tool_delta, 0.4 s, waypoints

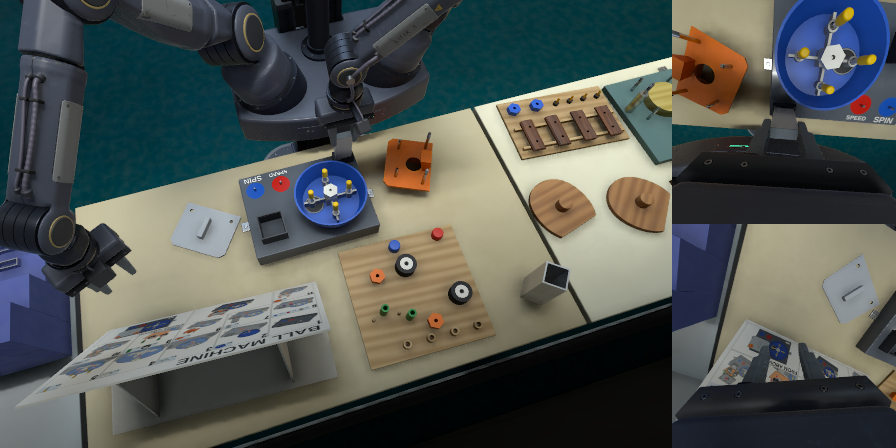R -393 730 227, 0 100 0, 71 0 71, 41. L 13 778 561, -1 100 0, -96 0 -29, 36. Base. Camera 913, 0 91 41, 100 0 0

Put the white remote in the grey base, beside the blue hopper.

R500501500501500499500 L500500506500501500464 B500501500
